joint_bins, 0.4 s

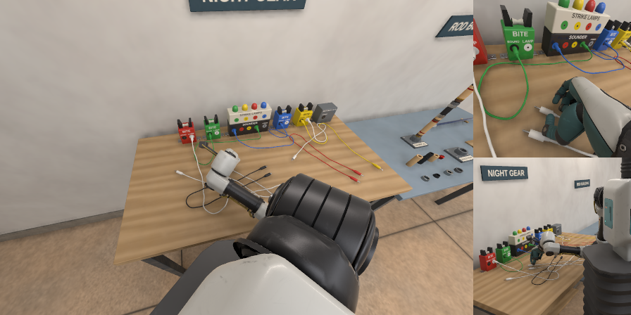R joints -8 21 115 -16 -83 96, 396 -406 18, 39 6 -92, 15 -99 -1, 11, tips 17 29 106, 17 66 108, 7 43 74, -10 40 66, -22 39 60. Torso joints 378. Base. Head -51 49. Camera 49 -65 627, 40 -51 -76, -78 -62 1

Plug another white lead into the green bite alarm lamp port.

130 123 117 123 138 129 30 128 128 128 128 128 128 128 128 128 128 128 128 128 128 128 128 128 128 128 128 128
